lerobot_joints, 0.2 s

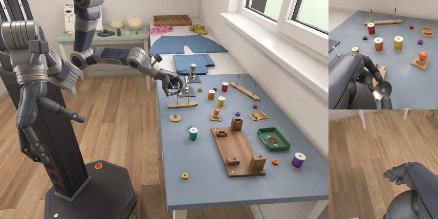R joints -76 39 86 140 -54 -97 64, 347 -275 254, 52 20 -83, -15 -94 -32, 96, tips 15 -12 123, 21 106 124, 4 106 125, -13 107 122, -28 104 102. L joints -6 -17 5 113 -27 -55 86, 431 261 94, 50 -23 -84, -42 -91 0, 16, tips 17 -25 106, 17 -68 108, 6 -44 66, -10 -41 60, -21 -41 54. Torso joints 652. Base. Camera 713 -522 591, -33 75 -57, 92 40 -1
{"right_j1.pos": -76.3, "right_j2.pos": 38.9, "right_j3.pos": 86.3, "right_j4.pos": 140.4, "right_j5.pos": -54.4, "right_j6.pos": -97.1, "right_j7.pos": 63.5, "right_grip.pos": 100, "right_thumb_x.pos": 14.9, "right_thumb_y.pos": -12.0, "right_thumb_z.pos": 123.1, "right_index_x.pos": 21.1, "right_index_y.pos": 105.6, "right_index_z.pos": 124.2, "right_middle_x.pos": 3.9, "right_middle_y.pos": 106.3, "right_middle_z.pos": 125.3, "right_ring_x.pos": -12.5, "right_ring_y.pos": 106.7, "right_ring_z.pos": 121.6, "right_little_x.pos": -28.2, "right_little_y.pos": 104.4, "right_little_z.pos": 102.2, "left_j1.pos": -6.4, "left_j2.pos": -17.5, "left_j3.pos": 4.9, "left_j4.pos": 112.7, "left_j5.pos": -26.6, "left_j6.pos": -55.0, "left_j7.pos": 86.5, "left_grip.pos": 16, "left_thumb_x.pos": 17.4, "left_thumb_y.pos": -25.2, "left_thumb_z.pos": 106.5, "left_index_x.pos": 17.1, "left_index_y.pos": -68.0, "left_index_z.pos": 107.8, "left_middle_x.pos": 6.3, "left_middle_y.pos": -43.7, "left_middle_z.pos": 66.2, "left_ring_x.pos": -10.2, "left_ring_y.pos": -40.6, "left_ring_z.pos": 59.7, "left_little_x.pos": -21.5, "left_little_y.pos": -40.7, "left_little_z.pos": 53.9, "t1.pos": 652.2, "forward.pos": 0.0, "left.pos": 0.0, "turn_left.pos": 0.0}

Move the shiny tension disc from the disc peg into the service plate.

{"right_j1.pos": -76.2, "right_j2.pos": 38.9, "right_j3.pos": 86.3, "right_j4.pos": 140.3, "right_j5.pos": -54.4, "right_j6.pos": -97.1, "right_j7.pos": 63.6, "right_grip.pos": 100, "right_thumb_x.pos": 14.9, "right_thumb_y.pos": -12.0, "right_thumb_z.pos": 123.1, "right_index_x.pos": 21.1, "right_index_y.pos": 105.6, "right_index_z.pos": 124.2, "right_middle_x.pos": 3.9, "right_middle_y.pos": 106.3, "right_middle_z.pos": 125.3, "right_ring_x.pos": -12.6, "right_ring_y.pos": 106.7, "right_ring_z.pos": 121.6, "right_little_x.pos": -28.2, "right_little_y.pos": 104.3, "right_little_z.pos": 102.2, "left_j1.pos": -3.2, "left_j2.pos": -20.7, "left_j3.pos": 9.2, "left_j4.pos": 115.1, "left_j5.pos": -25.7, "left_j6.pos": -52.4, "left_j7.pos": 89.8, "left_grip.pos": 13, "left_thumb_x.pos": 17.0, "left_thumb_y.pos": -26.9, "left_thumb_z.pos": 105.4, "left_index_x.pos": 17.1, "left_index_y.pos": -64.8, "left_index_z.pos": 106.4, "left_middle_x.pos": 6.3, "left_middle_y.pos": -43.7, "left_middle_z.pos": 66.7, "left_ring_x.pos": -10.4, "left_ring_y.pos": -40.8, "left_ring_z.pos": 59.6, "left_little_x.pos": -20.7, "left_little_y.pos": -40.4, "left_little_z.pos": 54.0, "t1.pos": 652.2, "forward.pos": 0.2, "left.pos": -0.1, "turn_left.pos": 0.0}
